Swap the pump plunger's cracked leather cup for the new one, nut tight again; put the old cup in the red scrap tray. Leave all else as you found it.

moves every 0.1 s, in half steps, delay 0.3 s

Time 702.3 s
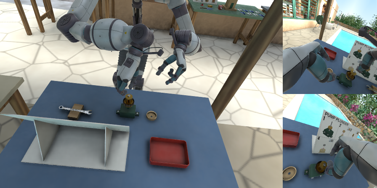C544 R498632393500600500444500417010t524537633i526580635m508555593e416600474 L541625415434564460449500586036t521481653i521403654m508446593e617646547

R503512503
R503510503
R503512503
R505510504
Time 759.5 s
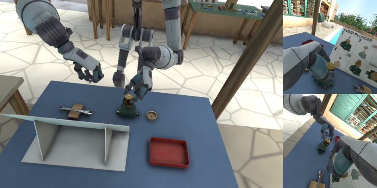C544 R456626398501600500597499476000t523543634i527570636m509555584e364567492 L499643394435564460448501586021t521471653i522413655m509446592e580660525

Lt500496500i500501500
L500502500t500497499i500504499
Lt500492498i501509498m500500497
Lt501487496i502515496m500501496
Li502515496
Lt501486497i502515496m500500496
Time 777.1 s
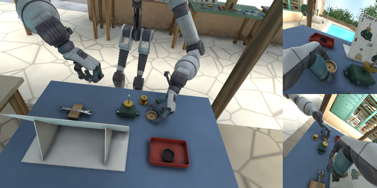C544 R456626398500600499597499476000t524543633i527570636m509555585e364567492 L533672391427564476469500595032t522478653i522406654m509446584e617644531

hold
hold
L500480500
L500458500
L494438499497498501500
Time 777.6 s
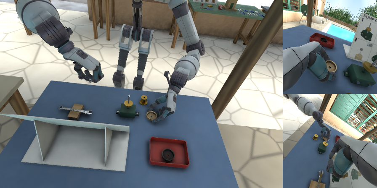C544 R456626398500600499597499476000t524543633i527570636m509555585e364567492 L533672391427564476469500595032t522478653i522406654m509445579e617644531

L486428503498494499500
L469416506500488500500
L453408508500484500500
L442406508500482500500e427538477
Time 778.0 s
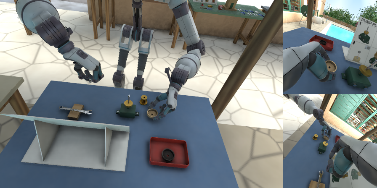C544 R456626398500600499597499476000t524543633i527570636m509555585e364567492 L532663390427564475468500595032t522478653i522406654m509445579e616644530

L438406508500480500500e420536467
L431414509500482500500e415534461
L424430510500484500500e409530458
L414456508500490500500e414526462
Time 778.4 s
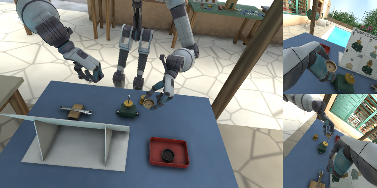C544 R456626398500600499597499476000t524543633i527570636m509555585e364566492 L523644392431564467457500590032t522478653i521406654m509445579e602652526

L409484508e422520475
L433512508e449516493
L466522503
L490522502
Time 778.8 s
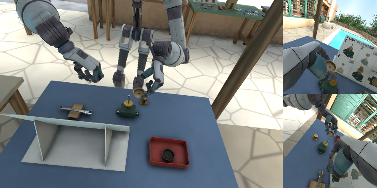C544 R456626398500600499597499476000t524543633i527570636m509555585e364567492 L507632394434564460448500586032t522478653i521406654m509445579e585657519

L497508501
hold
hold
hold
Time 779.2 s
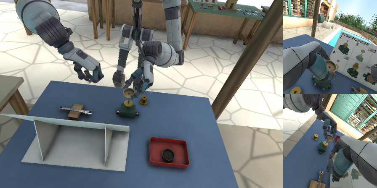C544 R456626398500600499597499476000t524543633i527570636m509555585e364567492 L500635394434564460449500586032t522478653i521406654m509445579e581659521

L501504498
L503508499
L502510501
L500510500
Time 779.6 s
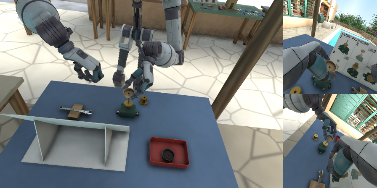C544 R456626398500600499597499476000t524543633i527570636m509555585e364567492 L500635394434564460449500586032t522478653i521406654m509445579e581659521

L498512499
L500512500
L500512500
L500512500
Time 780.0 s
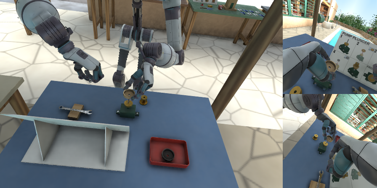C544 R456626398500600499597499476000t524543633i527570636m509555585e364567492 L500638394434564460449500586032t522478653i521406654m509445579e581659522

L500512500
L500512500
L500512500
L500514500
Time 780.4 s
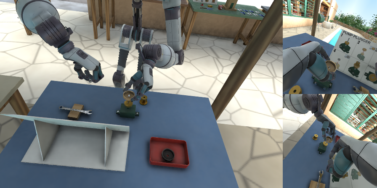C544 R456626398500600499597499476000t524543633i527570636m509555585e364567492 L500640394434564460449500586032t522478653i521406654m509445579e581659523

L500512500
L500512500
L500510500
L500512500e505500504
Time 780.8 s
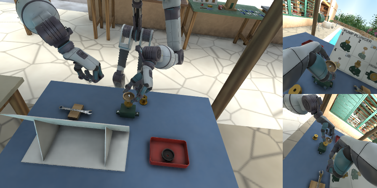C544 R456626398500600499597499476000t524543633i527570636m509555585e364567492 L500643394434564460449500586032t522478653i521406654m509445579e581660525

L500512500e507498505
L500512500e504500506
L500512500e499502506
L500514500e499502506
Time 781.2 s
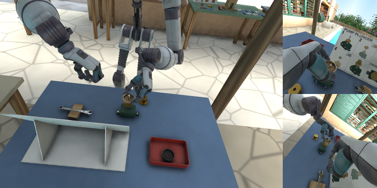C544 R456626398500600499597499476000t524543633i527570636m509555585e364567492 L500645394434564460449500586032t522478653i521406654m509445579e582660526

L500512500e499502506
L500510500e499500506
L502514501e501502507
L500510500e500502504
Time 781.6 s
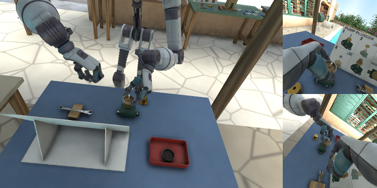C544 R456626398500600499597499476000t524543633i527570636m509555585e364566492 L500647394434564460449500586032t522478653i521406654m509445579e582660527

L500512500e500502504
L500510500e500500504
hold
hold
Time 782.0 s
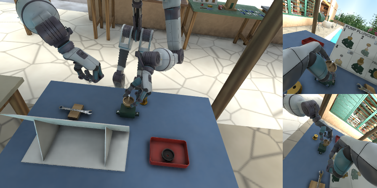C544 R456626398500600499597499476000t524543633i527570636m509555585e364567492 L500650394434564461449500586032t522478653i521406654m509445579e582660528

hold
hold
Lt499496500i500504500
Lt499500500i500500501
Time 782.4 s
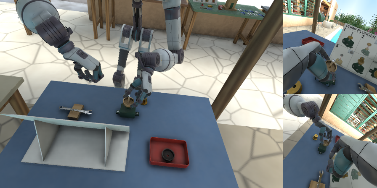C544 R456626398500600499597499476000t524543633i527570636m509555585e364567492 L500651394434564460449500586034t522479654i521405655m509445579e582660528

Lt500501500i500499500
hold
Lt500501500i500499499
Lt500501500i500499500
Lt500505500i500495500m500500501
Lm500501506
Lt499503500i500497500m500500507
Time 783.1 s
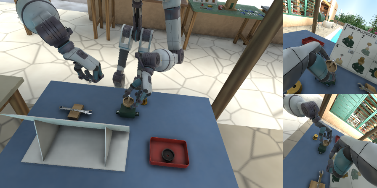C544 R456626398500600499597499476000t524543633i527570636m509555585e364567492 L500651394434564460449500586035t522480654i521404654m509445579e582660528

Lm500500507
L506492502m500500507
L518476510m500501506
L532462521m500500505
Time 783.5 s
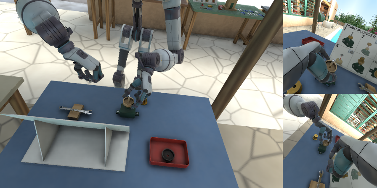C544 R456626398500600499597499476000t524543633i527570636m509555585e364567492 L500651394434564460449500586041t521484654i521400655m509445586e582660528

L543452527
L549460537501500498500
L557482549t500496500i500504500m500500499e562484542
L564512563t500499500i500501500m500500501
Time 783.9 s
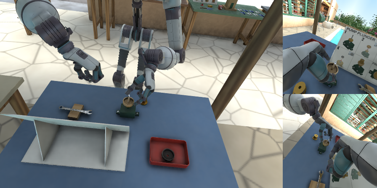C544 R456626398501600499597499476000t524543633i527570636m509555585e364567492 L506644398434564460449500586041t521484654i521400655m509445592e587659530

L569534572t500499500i500501500
L568546573t500495500i500505500m500500499
L563552571t500499500i500501500m499500500e560470607
L549552554t500496500i500504500m500500499e546472585
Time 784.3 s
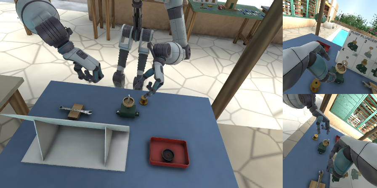C544 R456626398501600499597499476000t524543633i527570636m509555585e364567492 L521646412435565460448500586038t521482654i521402655m509445593e600656544

L527550529t500501500i500498500m500500501e521486557
L511536509e503496528
L502518501e498500510
Le499500502
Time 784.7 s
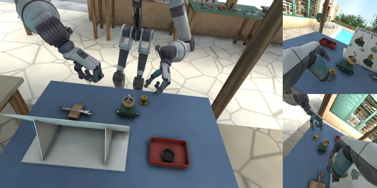C544 R456626398501600499597499476000t524543633i527570636m509555585e364567492 L530655421435564460448501586034t521479654i521405655m509445592e609651562

hold
hold
L486514492t500497500i500503500
L474526484502502501500
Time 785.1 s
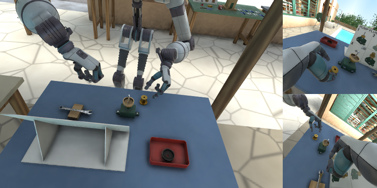C544 R456626398501600499597499476000t524543633i527570636m509555585e364567492 L530657421435564460448501586036t521481654i521403655m509445593e609651563

L470530483t501492499i501507499m500500497
L474526484t500497500i500502500m500501500
L479522489t500499500i500501500m500500501
L482516490t500495499i500505500m500501500
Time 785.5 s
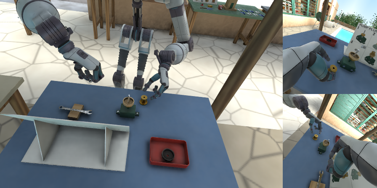C544 R456626398500600499597499476000t524543633i527570636m509555585e364566492 L526661419434565461449500586031t521477654i522406654m509445592e605653561

L489510495t500499500i500501500m500500501
Lt500497500i500502500m499500500
Lt500502500i500498500m500499501
Lt500499500i500501500
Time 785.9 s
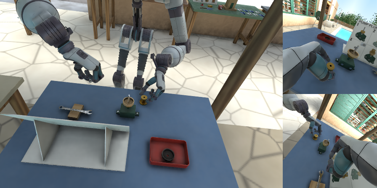C544 R456626398500600499597499476000t524543633i527570636m509555585e364566492 L522665417434565461449500586024t522473653i522410654m509446592e601655559

Lt500496500i501504500
Li500504500
Lt500496500i500504500
Lt500496500i500504500
hold
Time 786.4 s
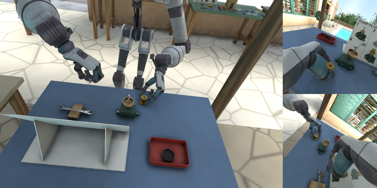C544 R456626398500600499597499476000t524543633i527570636m509555585e364567492 L522665417434565461449500586021t522470653i523412654m509445593e601655559

Lt499501500i500504500
Lt500498500i500502500
Lt500492498i501507498m500500497
Lt501486497i502511497m500501496
Lt501486497i502512497
Lt501486497i502513498m500500496
Lm500500496
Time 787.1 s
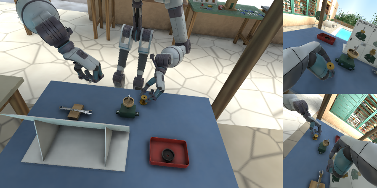C544 R456626398500600499597499476000t524543633i527570636m509555585e364567492 L522665417434565461449500586017t522468653i523416654m509445592e601655559

Lt501487497m500500496
Li501513497m500500496
L500496500
L500480500m500500496
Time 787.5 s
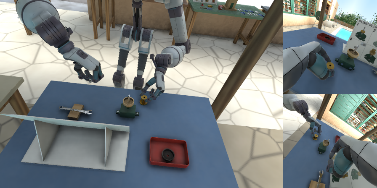C544 R456626398500600499597499476000t524543633i527570636m509555585e364567492 L522665417434565461449500586015t521467653i523416655m509446586e601655559

L500458500
L497436497m500500497
L493422495e509498460
L488408488t503487497m500499498e504498441
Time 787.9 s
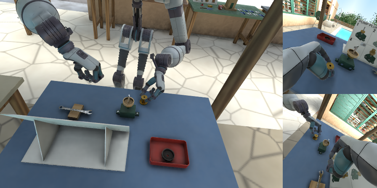C544 R456626398500600499597499476000t524543633i527570636m509555585e364567492 L522663417434565461449500586015t521467653i523416655m509446582e601655558

L480398480e494502423
L474394474e485502410
L468400469500500500500e476502400
L455418454e458504392
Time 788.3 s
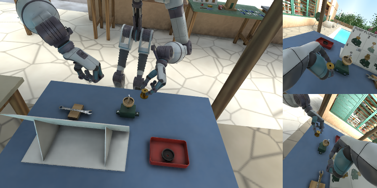C544 R456626398500600499597499476000t524543633i527570636m509555585e364566492 L520646415434564461449500586016t521467653i523416655m509445579e601655547

L439444439e441504391
L431470428e430504404
L435490430e435502424
L455512454e458504462
